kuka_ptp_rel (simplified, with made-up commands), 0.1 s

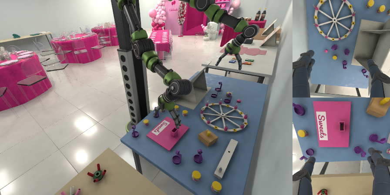R joints 25 30 49 -17 -115 -27, 509 -451 207, 0 0 -100, 100 0 0, 126, tips 0 -75 146, 12 74 147, -12 74 147. L joints -7 66 2 5 -108 7, 670 139 335, -1 0 -100, -100 0 1, 126, tips 0 75 145, 12 -74 147, -12 -74 147. Torso joints 820. Base. Camera 801 -946 740, -54 64 -55, 80 60 -9

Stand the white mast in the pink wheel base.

R: PTP_REL {A1 0.03, A2 -0.12, A3 0.23, A4 -0.02, A5 -0.08, A6 -0.07}
L: PTP_REL {A1 0.04, A2 -0.79, A3 1.64, A4 0.01, A5 -0.89, A6 0.01}
SET_base({forward 12.4, left 13.8, turn_left -0.75})
